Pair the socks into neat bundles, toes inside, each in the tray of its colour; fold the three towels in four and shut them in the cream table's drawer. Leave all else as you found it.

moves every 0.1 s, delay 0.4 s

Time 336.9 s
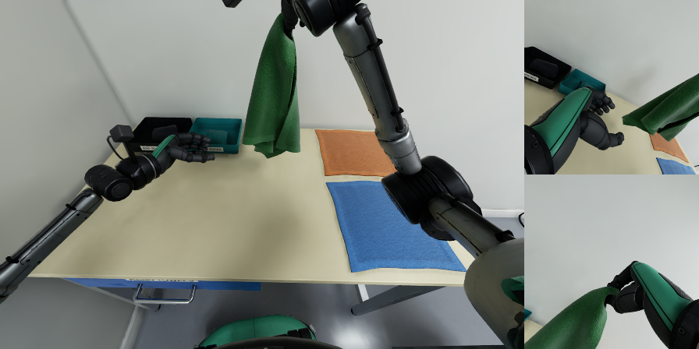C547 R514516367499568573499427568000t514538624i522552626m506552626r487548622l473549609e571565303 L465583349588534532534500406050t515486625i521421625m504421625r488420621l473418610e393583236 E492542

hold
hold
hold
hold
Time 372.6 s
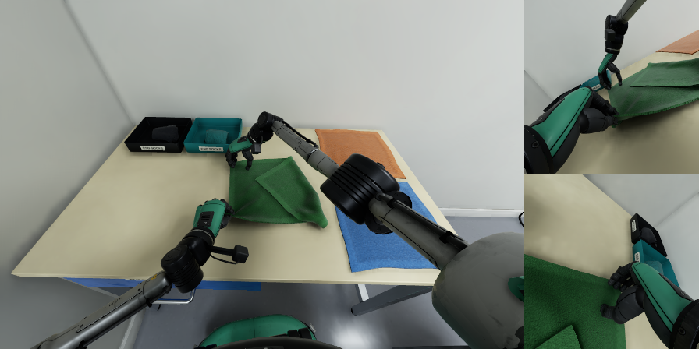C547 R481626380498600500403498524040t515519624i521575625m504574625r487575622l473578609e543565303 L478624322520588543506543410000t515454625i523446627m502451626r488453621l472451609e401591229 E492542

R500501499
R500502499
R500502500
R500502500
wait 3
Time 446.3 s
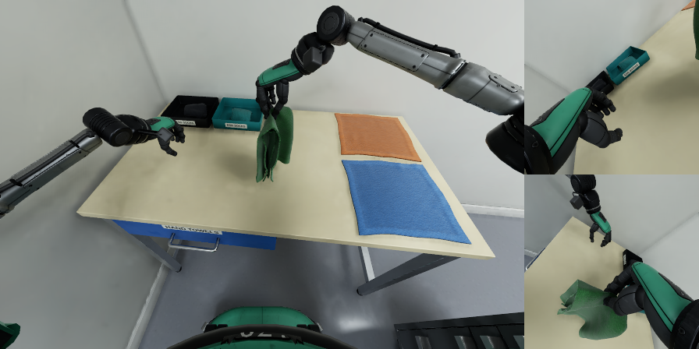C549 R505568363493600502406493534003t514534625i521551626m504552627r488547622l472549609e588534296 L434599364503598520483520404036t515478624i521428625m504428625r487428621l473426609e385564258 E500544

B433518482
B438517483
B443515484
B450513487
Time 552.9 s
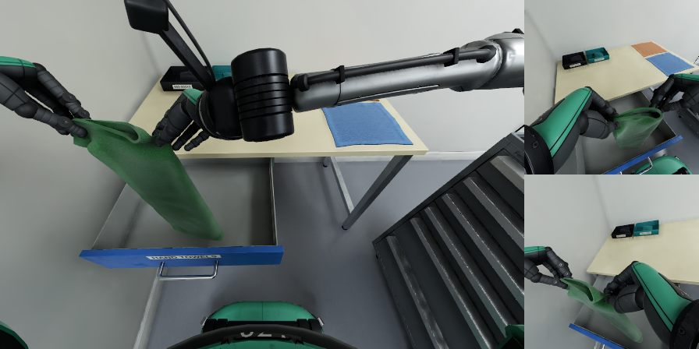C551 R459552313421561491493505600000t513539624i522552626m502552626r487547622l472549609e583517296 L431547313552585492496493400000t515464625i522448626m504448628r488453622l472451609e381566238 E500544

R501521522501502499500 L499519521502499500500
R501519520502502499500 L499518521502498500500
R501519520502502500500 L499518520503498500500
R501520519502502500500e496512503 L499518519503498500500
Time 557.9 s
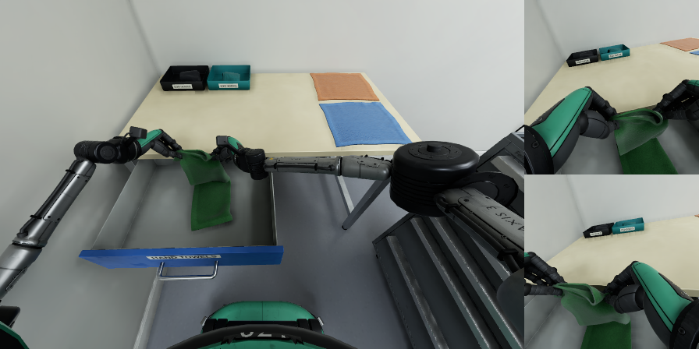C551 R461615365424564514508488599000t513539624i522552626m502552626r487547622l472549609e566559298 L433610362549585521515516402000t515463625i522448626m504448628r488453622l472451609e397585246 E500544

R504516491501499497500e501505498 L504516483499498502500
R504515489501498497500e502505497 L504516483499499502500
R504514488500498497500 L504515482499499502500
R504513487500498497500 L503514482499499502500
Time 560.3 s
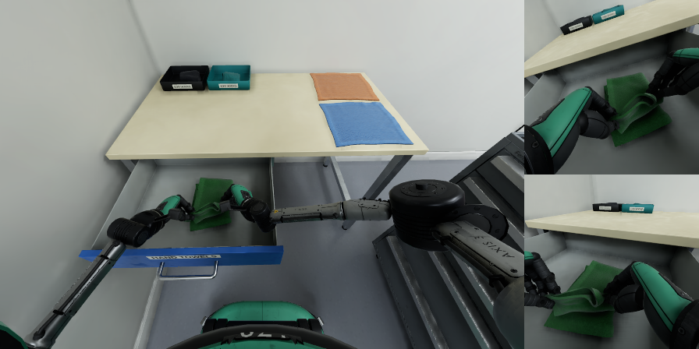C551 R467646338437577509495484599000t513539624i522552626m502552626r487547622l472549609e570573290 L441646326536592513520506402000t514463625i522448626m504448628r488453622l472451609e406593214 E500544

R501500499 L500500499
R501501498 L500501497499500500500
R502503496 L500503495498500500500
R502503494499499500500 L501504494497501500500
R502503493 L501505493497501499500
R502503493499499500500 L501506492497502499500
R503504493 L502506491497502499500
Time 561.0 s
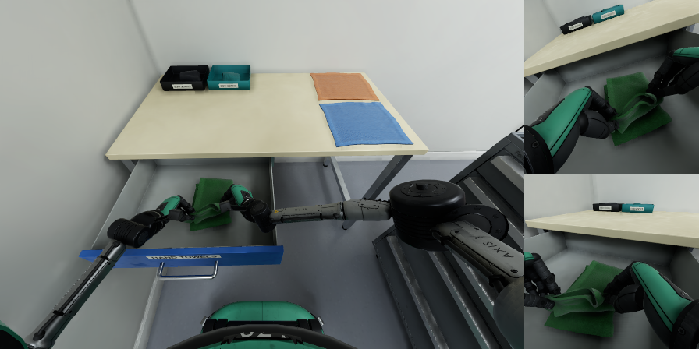C551 R467646338437577509495484599000t513539624i522552626m502552626r487547622l472549609e570573289 L441646325536593513520506402000t514463625i522448626m504448628r488453622l472451609e406593214 E500544

R503504493499499499500 L502505492497501500500
R502503495 L501504494498501500500
R501502497 L500503496498501500500
hold
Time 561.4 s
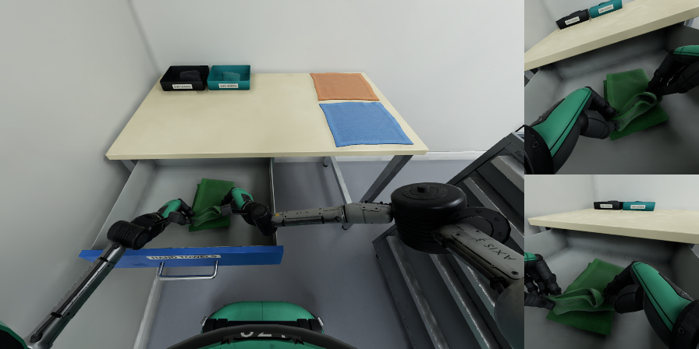C551 R467647335437577508494485599000t513539624i522552626m502552626r487547622l472549609e571574289 L442648322536593509519502402000t514463625i522448626m504448628r488453622l472451609e405592213 E500544

R501500499
hold
hold
hold
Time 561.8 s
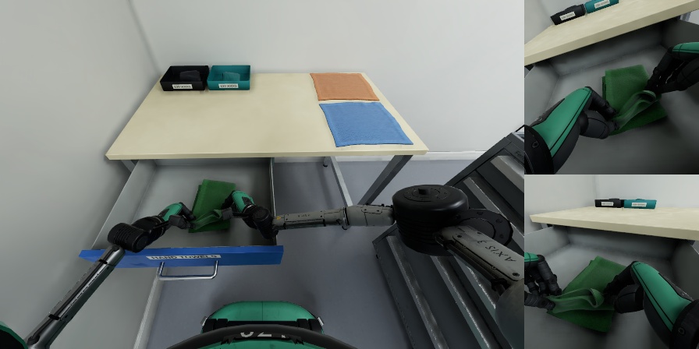C551 R468649333437578506493486599000t513539624i522552626m502552626r487547622l472549609e572575288 L442650320537593506517499401000t514463625i522448626m504448628r488453622l472451609e404591213 E500544

Rt506536480i497478489m502490494r500502500l500502500 Lt506460478i497521489m501514491r500498500l500498501
R501499500499500500500t504517492i498495497m502501497r500509501l498509501 L499499499t503479491i499507496m500502495r499492500l499491502
R502499499t502494499i499511499m501513499r499521502l499520501e501496503 L499498499499500500500t501504498i499488500m499486499r499482500l500482501
R502498498499499500500t502484501i500516500m501516500r500516500l500520500 L499498499t500514500i499484499m499487499r500480500l500479500
R502498498t502481501i500517499m501515500r501509499 L498497499499500500500t500517500i499484499m500485498l501485499
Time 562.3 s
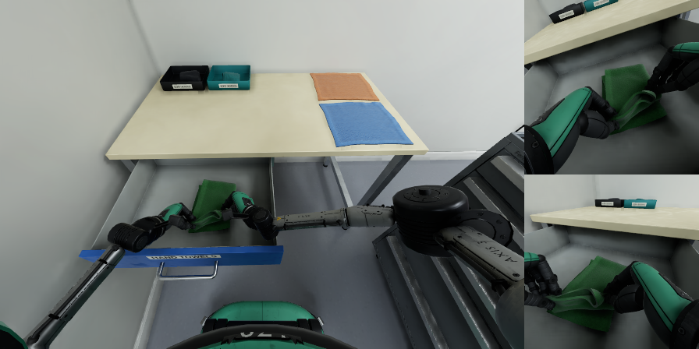C551 R468649333437578506493486599000t513539624i522552626m502552626r487547622l472549609e572575288 L443650320537593505517498401000t514463625i522448626m504448628r488453622l472451609e404591213 E500544

R501498497499499500500i500511499m501508500r501506499l501506499 L499497499499501499500t500513501i499490499m500492499l501493499
R502498497499499500500t500496500i500503500m500502500 L499497499t500504500i500497500m500497499
R501498497499499500500i500499500r500504500 L500498499499501500500i500501500
R501499498499499500500 L500498499499500500500i500502500
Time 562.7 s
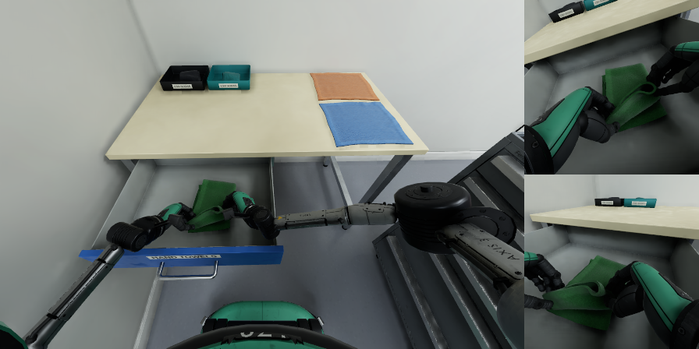C551 R468648332437578505492487599018t515531624i521564626m504566625r487565623l472568610e572574289 L442650319537593504517497402018t515469624i521435626m504435626r487434622l472432610e404591213 E500544

Rt500501500m500499500 Lt500499500
R501499500 Li500501500
hold
hold
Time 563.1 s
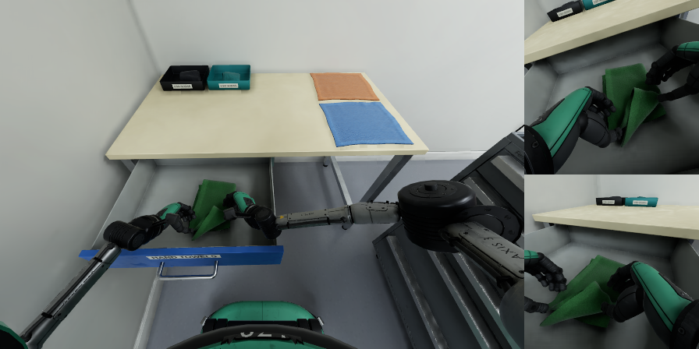C551 R469648331437578503491488599032t515523624i521570625m504570625r488570622l472572609e574573289 L442649319537593502516496401031t515477624i521430625m504430625r488430622l472428609e403590214 E500544

hold
R502498499 L498497500
R504495499 L496494500
R507491498 L494490500
R508488498 L492487500
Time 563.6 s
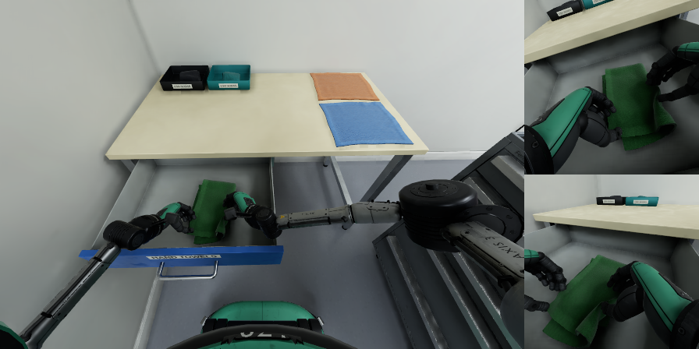C551 R469647331437578503491489599030t515524624i521569625m504569625r488570622l472572609e574572289 L442649319538593502516496401030t515476624i521431625m504430625r488430622l472428609e403590214 E500544

R511486498 L490483500e487489500
R511484498 L490481500
R511482499499500499500e513483505 L490480500
R510481500e511481506 L491480501501500500500
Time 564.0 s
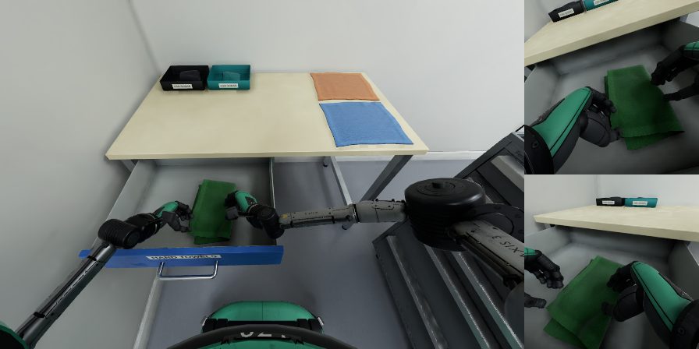C551 R471645331437578503491489599030t515524624i521569625m504569625r488570622l472572609e576571289 L440646319538593502516496401030t515476624i521431625m504430625r488430622l472428609e401589213 E500544

R510481501499500499500 L490480503
R510481501498500499500 L491480504502501500500
R509480501498500498500 L491481505
R508480501 L492481506502501501500
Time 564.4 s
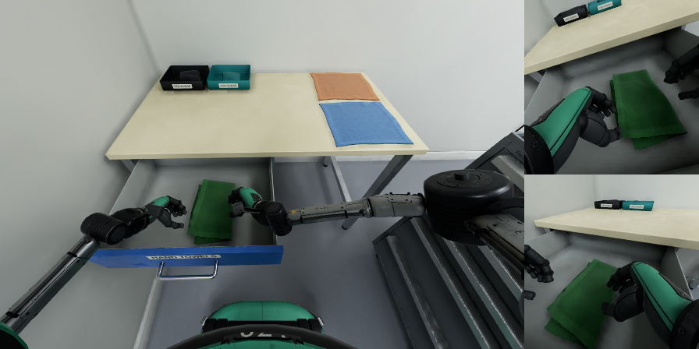C551 R475638330438578503491489599030t515524624i521569625m504569625r488570622l472572609e581567290 L436639319537593502516496401030t515476624i521431625m504430625r488430622l472428609e396585213 E500544

R507482502499500499500 L492482507
R506484502499500499500e506483503 L494484506501500500500
R505487502 L495487505501500500500
R503491501499500499500 L497491503
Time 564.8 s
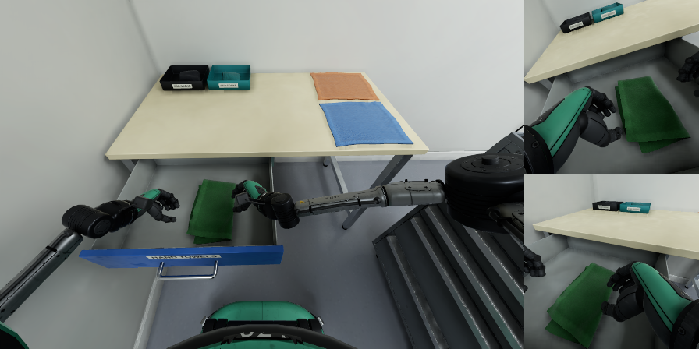C551 R479631330439580501491491599030t515524624i521569625m504569625r488570622l472572609e586559291 L433631320537593504515498401030t515476624i521431625m504430625r488430622l472428609e393581213 E500544

R502495501
hold
L500499500
hold
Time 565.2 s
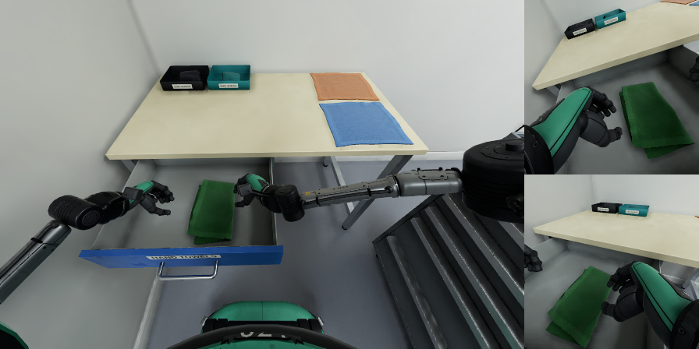C551 R482625331440580501491492599030t515524624i521569625m504569625r488570622l472572609e588553292 L431625323537593505515500401030t515476624i521431625m504430625r488430622l472428609e391579215 E500544

hold
R504498501500500499500t500494500i500506500m500506500r500506500l500506500 L504500501501501500500t500506500i500494500m500494500r500493500l500494500
R510494502500500498500t500490500i500510500m500510500r500510500l500510500 L509500503501502501500t500512500i500488500m500488500r500488500l500488500
R519490504500501497500 L515500505500503502500t500517500i500483500m500484500r500484500l500484500
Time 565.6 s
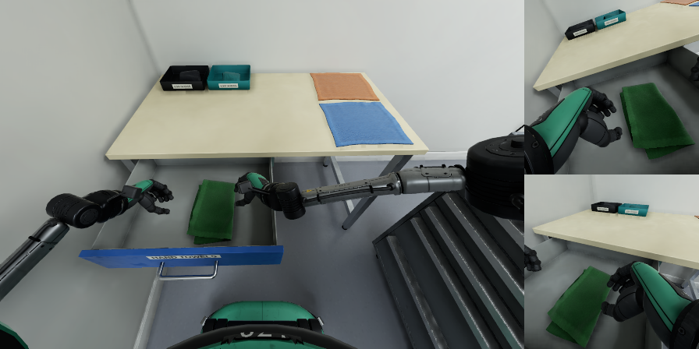C551 R482624331441581500491493599030t515524624i521569625m504569625r488570622l472572609e589552293 L430624323537593505515500401030t515476624i521431625m504430625r488430622l472428609e390579215 E500544

R525487505500501496500 L521500507500504502500t500518500i500482500m500482500r500484500l500485498
R530484505500502494500e518474495 L526501508500506503500t500518500i500482500m500482500r500482500l501488497
R534482506500502494500e517470494 L529501509500506503500t500518499i500484500m500482500r500482500l501490496
R536481506499502493500e519469491 L530502510501506504500t500513499i500491500m500487500r500486499
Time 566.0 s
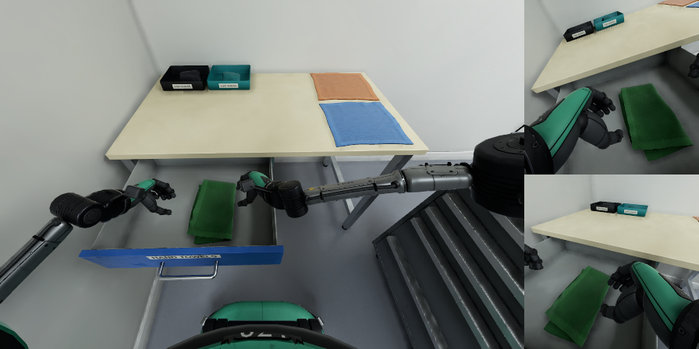C551 R485623332442582500491493599044t515518624i521576625m504576625r488577622l472579609e590551293 L432624324536593505513501401046t515483624i521423625m504422625r488422622l472419610e391579216 E500544

R536482506499501493500e521474487 L531503509501506504500i500494499l499492496
R536481505499501493500e519474486 L532503509501507504500l499495497
R537482505500501493500e519474484 L532503509500507503500l499496498
R537481504499502493500e519477482 L533504510500507503500
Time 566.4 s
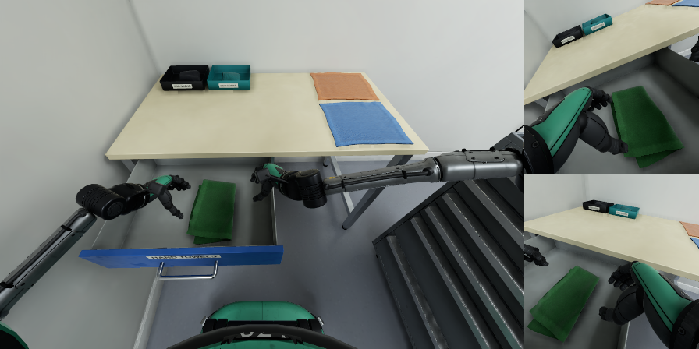C551 R497617334448586502493494600050t515514624i521579625m504579625r488580622l472581609e597542290 L442625327532595503506501400091t515506624i521400626m504400625r487400622l473404606e392583223 E500544

R538481504499502492500e521486478 L535504510501506503500
R541481503499502491500e523494474 L537505510501506503500
R543480504499501490500e522492473 L539506510501507503500
R543482503499502490500e519495474 L539509510501507503500
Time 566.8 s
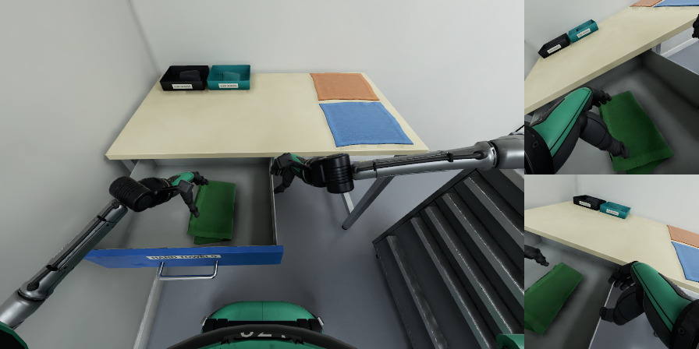C551 R512610336457590502494495600050t515514624i521579625m504579625r488580622l472581609e605531285 L455627331528596500496501400096t515510623i521396625m504396625r487395621l472399604e398588231 E500544

R541481503499502490500e519497473 L538509510501506503500
R538483502499502490500 L534511509501506503500
R534484502499501491500 L529513508501507503500
R527487502499501491500 L521515506501506503500
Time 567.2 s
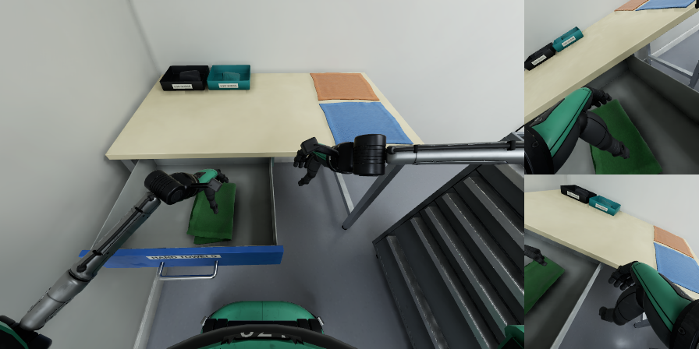C551 R529602338468595502497496600050t515514624i521579625m504579625r488580622l472581609e614527275 L469630335523597499487502401096t515510623i521396625m504396625r487395621l472397603e406593241 E500544

R521489501499501491500 L515518504500505503500
R515491500500501491500 L510525502
R512493500500500491500 L506532502
R509494500500500492500 L503537501
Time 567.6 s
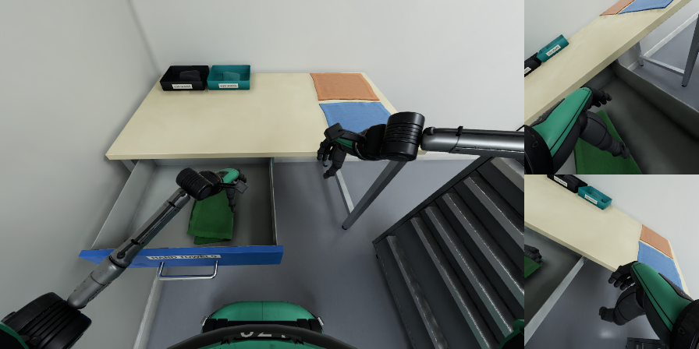C551 R544596339481598502499498600050t515514624i521579625m504579625r488580622l472581609e620526265 L482635338519598498478502402096t515510623i521396625m504396625r487395621l472397603e415597248 E500544

R506495500500500493500 L502536501
R503498500500500495500 L501529501
R502499500500500496500 L501521500
L500511500
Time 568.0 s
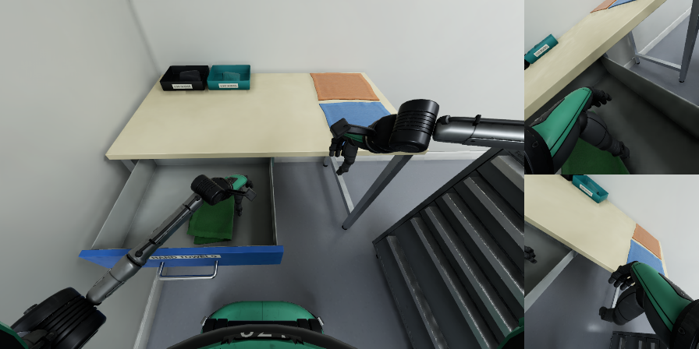C551 R551593339493600502499498600050t515514624i521579625m504579625r488580622l472581609e621524263 L485646339517599497475501403096t515510623i521396625m504396625r487395621l472397603e420598250 E500544

R500499500 L500504499
hold
hold
hold
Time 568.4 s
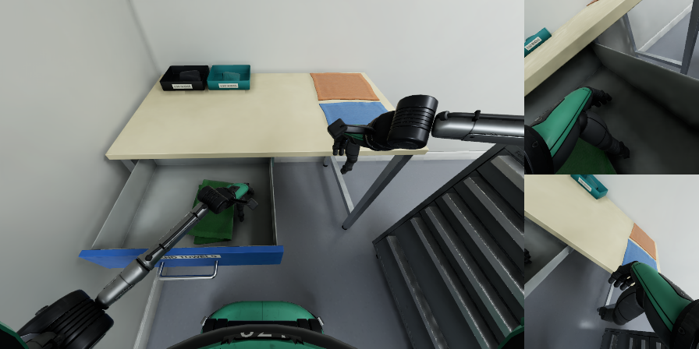C551 R553592339500600502499498600050t515514624i521579625m504579625r488580622l472581609e621523264 L486656340517599497475501403096t515510623i521396625m504396625r487395621l472397603e423600249 E500544

L498500500
L495500500
L492500500
L489500500
L486500500
L484499500
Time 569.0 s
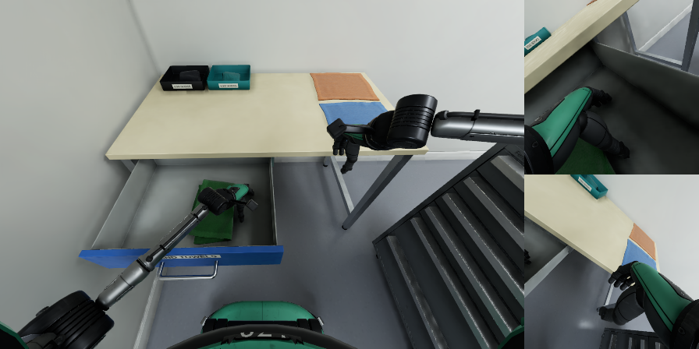C551 R553592339500600502499498600050t515514624i521579625m504579625r488580622l472581609e620523264 L486657340517599497475501403096t515510623i521396625m504396625r487395621l472397603e423600249 E500544

L484499501
L483500501
L483500500
L483500500
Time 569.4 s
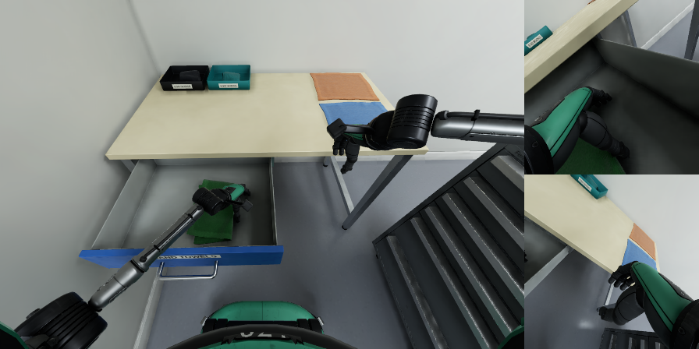C551 R553592339500600502499498600050t515514624i521579625m504579625r488580622l472581609e620523264 L481657340517599497475501403096t515510623i521396625m504396625r487395621l472397603e420599248 E500544

L484500500
L484500500
L484500500
L483500500
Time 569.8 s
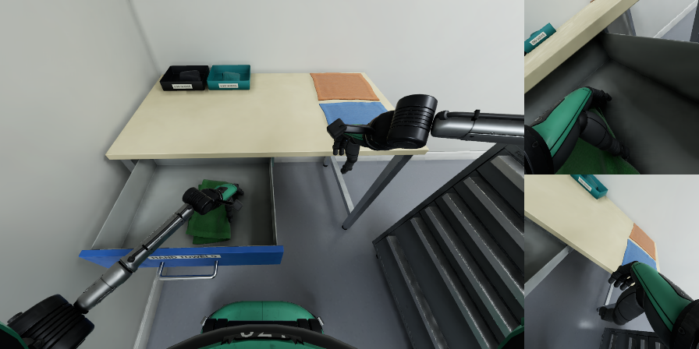C551 R553592339500600502499498600050t515514624i521579625m504579625r488580622l472581609e620523264 L475657340517599497475502403096t515510623i521396625m504396625r487395621l472397603e416597247 E500544

L483500500
L484500500
L486500500
L487500500
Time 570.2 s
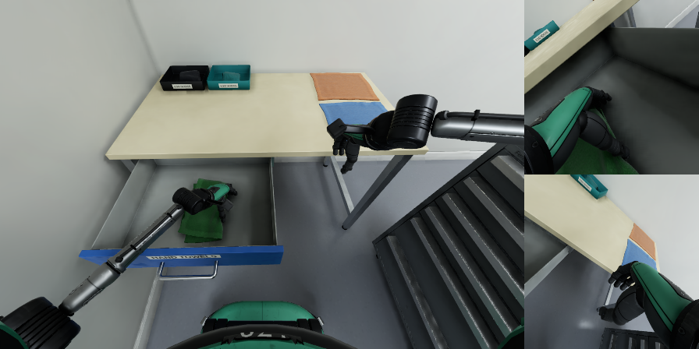C551 R553592339500600502499498600050t515514624i521579625m504579625r488580622l472581609e620523264 L468657340517599497475502403096t515510623i521396625m504396625r488395621l472397603e412596246 E500544

L490500500
L493500501
L496500500
hold
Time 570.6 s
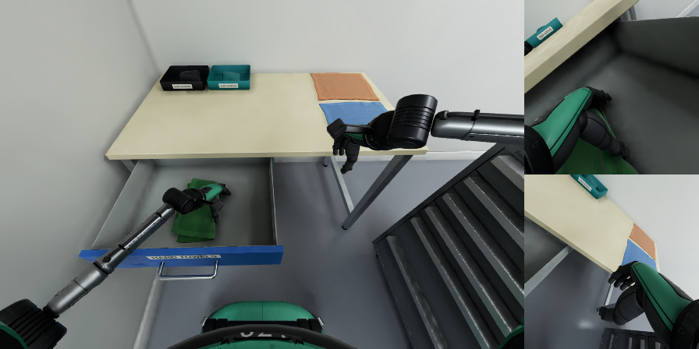C551 R553592339500600502499498600050t515514624i521579625m504579625r488580622l472581609e621523264 L462657340517599497475502403096t515510623i521396625m504396625r488395621l472397603e408594245 E500544

hold
hold
L498500501
L495500501
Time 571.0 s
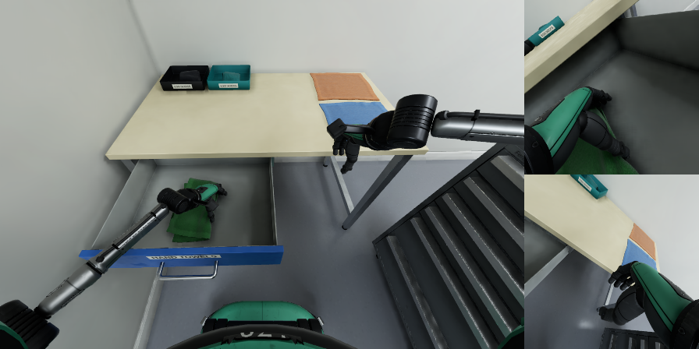C551 R553592339500600502499498600050t515514624i521579625m504579625r488580622l472581609e621523264 L459657340517599497475502403096t515510623i521396625m504396625r488395621l472397603e406593245 E500544

L491500501500499500500
L488500501500498500500
L486500501500497500500
L484500501500497500500
L483501501500497500500
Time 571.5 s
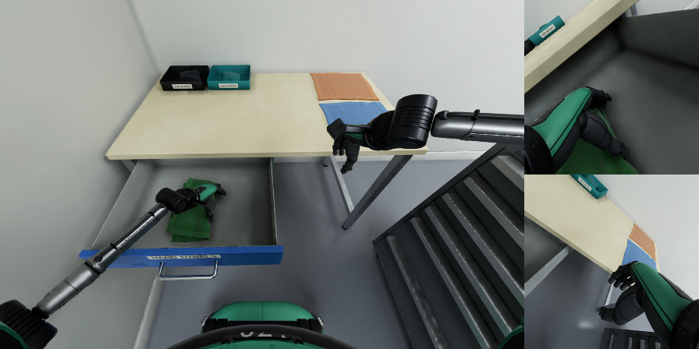C551 R553592339500600502499498600050t515514624i521579625m504579625r488580622l472581609e620523264 L458657340517599497475502403096t515510623i521396625m504396625r488395621l472397603e406593245 E500544

L483501502500497500500
L483500501500497500500
L483500501
L484500501500498500500
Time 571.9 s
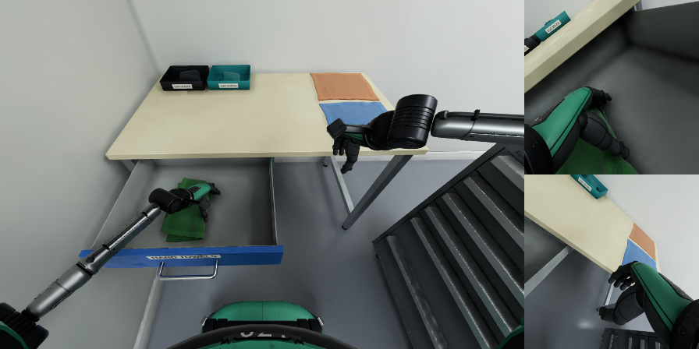C551 R553592339500600502499498600050t515514624i521579625m504579625r488580622l472581609e620523264 L452657341517599498479502402096t515510623i521396625m504396625r488395621l472397603e404591244 E500544

L484500501
L483500501
L482500501500499500500
L483499501
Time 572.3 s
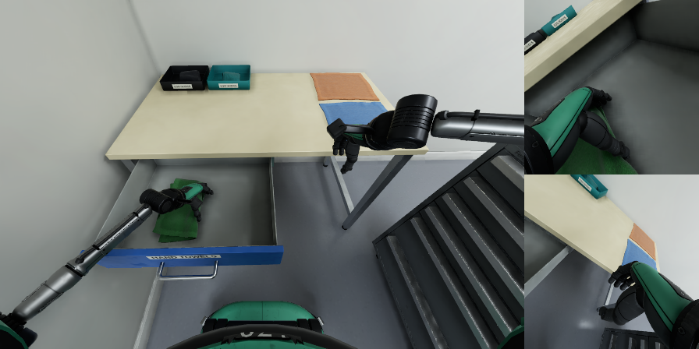C551 R553592339500600502499498600050t515514624i521579625m504579625r488580622l472581609e620523264 L445657341517599498482502402096t515510623i521396625m504396625r488395621l472397603e402590243 E500544

L483500500
L484500500
L483500500500499500500
L485500500
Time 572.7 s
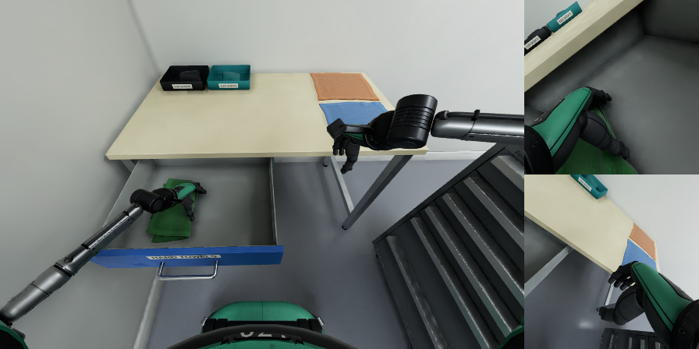C551 R553592339500600502499498600050t515514624i521579625m504579625r488580622l472581609e620523264 L439657342517599499484502401096t515510623i521396625m504396625r488395621l472397603e399588243 E500544

L487500500
L490499500
L492499500
hold
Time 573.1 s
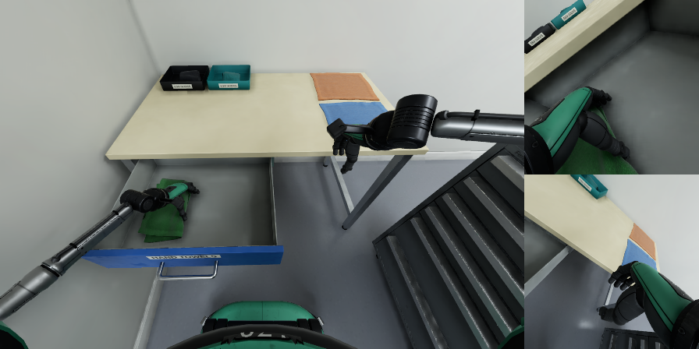C551 R553592339500600502499498600050t515514624i521579625m504579625r488580622l472581609e620523264 L432657342517599499485502401096t515510623i521396625m504396625r488395621l472397603e396585242 E500544

hold
hold
L504496499t500494501i500505501m500503500r500504500l500502501
L509490499t500489501i500511501m500508500r500509500l500506503
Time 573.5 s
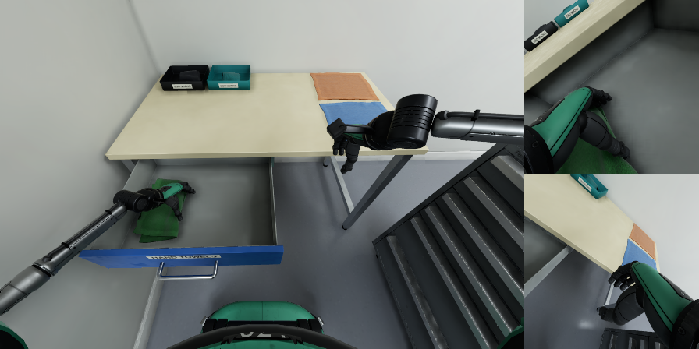C551 R553592339500600502499498600050t515514624i521579625m504579625r488580622l472581609e621523264 L428657342517598499485502401096t515510623i521396625m504396625r488395621l472397603e395584242 E500544

L515482498500499500500t500486501i500513501m500512500r500513500l500508504
L519475498500499501500t500488500i500511500m500512500r500513500
L522467498500498502500t500490500i500509500m500512500r500513500l501507503e497497499
L522461500501498502500t500489500i500509500m500512500r500512500l501510502
L522458500501498502500t500495500i500508500m500510500r500505500l500511502
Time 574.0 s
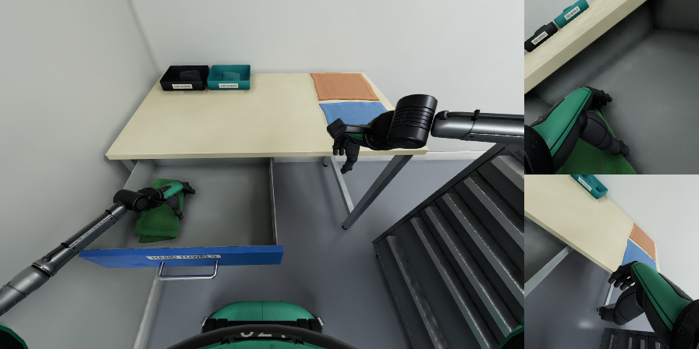C551 R553592339500600502499498600050t515514624i521579625m504579625r488580622l472581609e621523264 L430656342517599499485502401090t515505624i521402626m504399625r488399621l472399604e394584241 E500544

L522458499500498502500t500496500i500503500m500505500r500505500l500506501
L524460499500498502500t500502500i500499500m501500500l500504500
L526462499500498502500t500486498i500507499m500504499
L528464499500498502500t499500500i500502500m500502500l500501500
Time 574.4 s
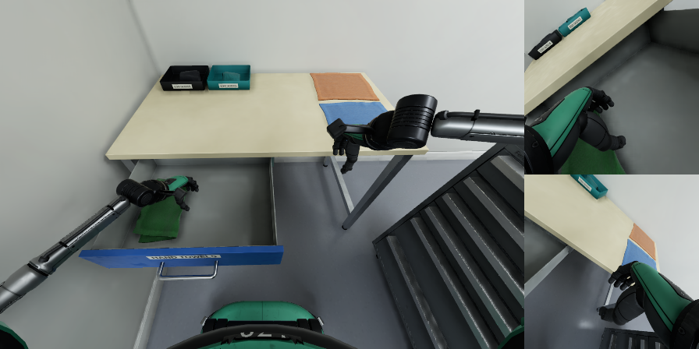C551 R553592339500600502499498600050t515514624i521579625m504579625r488580622l472581609e620523264 L438644341515599500487502401061t515491625i521415626m504414625r488416621l473409609e393583241 E500544

L530466499500497502500t500493499i500504499m500504499l500501500
L532468498500497503500t500505500i500498500m500499500
L533468498500498503500l500501500
L535469498500498503500
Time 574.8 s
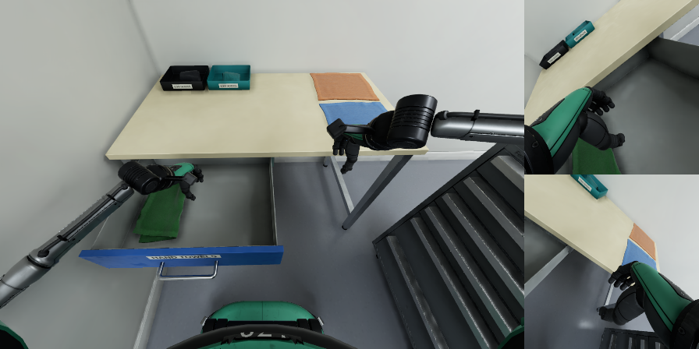C551 R553592339500600502499498600050t515514624i521579625m504579625r488580622l472581609e621523264 L447628341512599501490502401052t515486625i521419626m504419625r488420621l473418609e395584244 E500544

L536470498500498502500
L538471498500498502500
L539471498500498502500
L540472498500498503500
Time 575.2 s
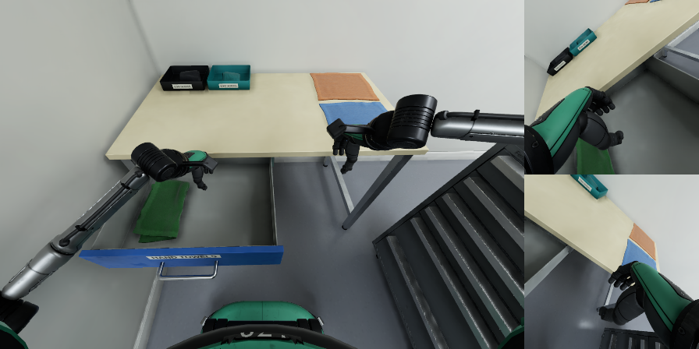C551 R553592339500600502499498600050t515514624i521579625m504579625r488580622l472581609e620523264 L459615340508600502494502400048t515484624i521421625m504421625r488420621l473419609e401587251 E500544

L541474497500498503500
L539478497500498503500e533495529
L534482498500498502500e529493525
L526486499
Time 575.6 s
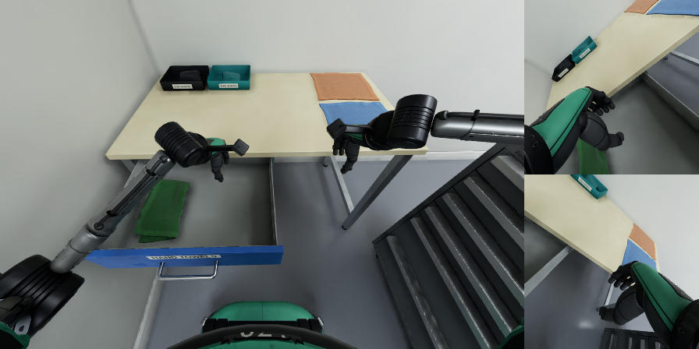C551 R553592339500600502499498600050t515514624i521579625m504579625r488580622l472581609e621523264 L474603339505600502497502400050t515486624i521421625m504421625r488420621l473419609e412589263 E500544

L519490499500499501500
L510495499
hold
hold
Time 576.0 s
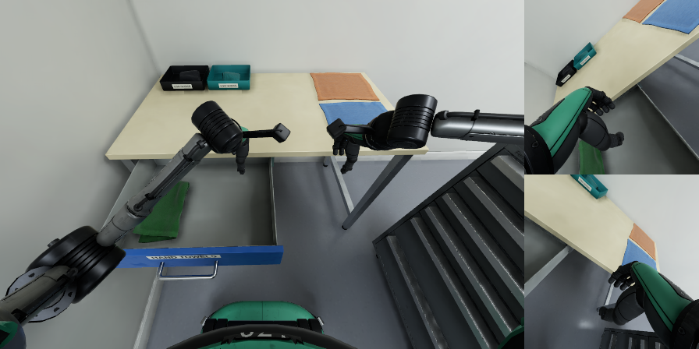C551 R553592339500600502499498600050t515514624i521579625m504579625r488580622l472581609e620523264 L489594339500600502500502400050t515486624i521421625m504420625r488420621l473419609e425587274 E500544

hold
hold
hold
B501495500
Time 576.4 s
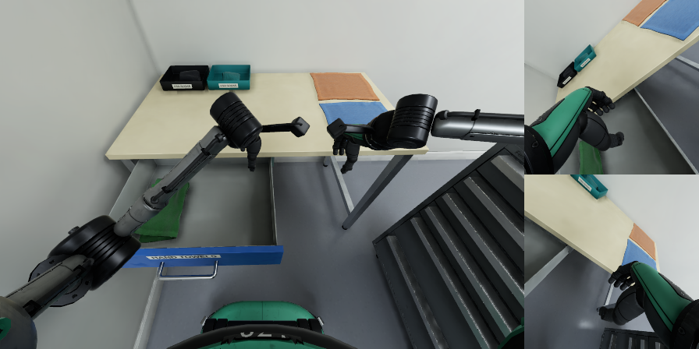C551 R553592339500600502499498600050t515514624i521579625m504579625r488580622l472581609e620523264 L494592338499600502501502400050t515486624i521421625m504420625r488420621l473419609e430586278 E500544

B502487500
B503476500
B504467500
B505457501
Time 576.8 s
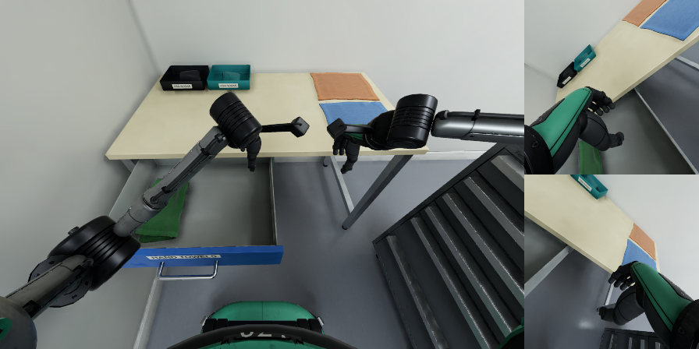C551 R553592339500600502499498600050t515514624i521579625m504579625r488580622l472581609e620523264 L494592338499600502501502400050t515486624i521421625m504420625r488420621l473419609e430586277 E500544

B506450501
B506444501
B507439500
B508435500
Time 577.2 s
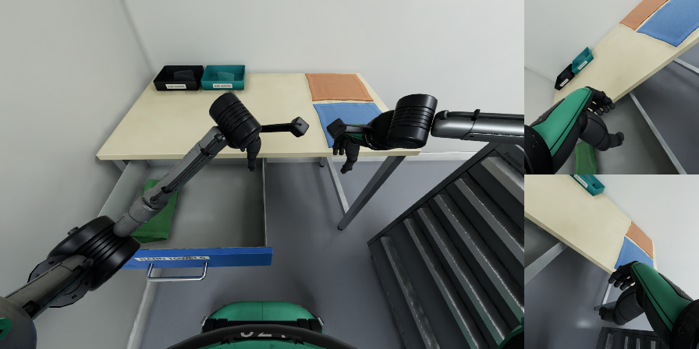C551 R553591339500600502499498600050t515514624i521579625m504579625r488580622l472581609e619523264 L494592338500600502501502400050t515486624i521421625m504420625r488420621l473419609e428586277 E500544

B508434500
B508434501
B508435501
B508437501
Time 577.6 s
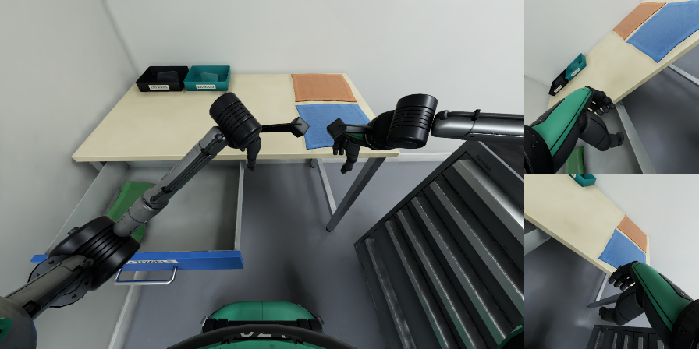C551 R553591339500600502499498600050t515514624i521579625m504579625r488580622l472581609e618523264 L494592338500600502501502400050t515486624i521421625m504420625r488420621l473419609e427586277 E500544

B507442500
B506448500
B505456500
B504464501
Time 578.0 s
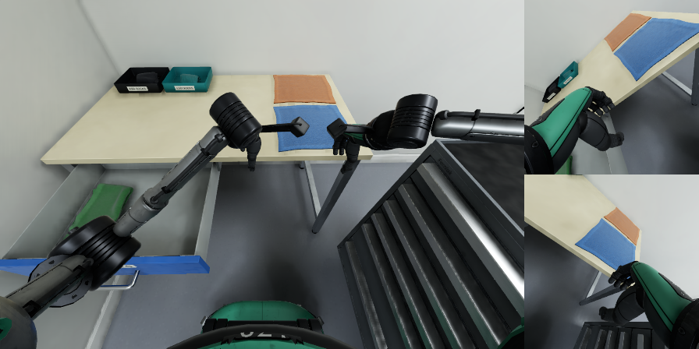C551 R553592339500600502499498600050t515514624i521579625m504579625r488580622l472581609e617523263 L494592338499600502501502400050t515486624i521421625m504420625r488420621l473419609e427586277 E500544

B503474501
B502484500
B501493500
B503498500
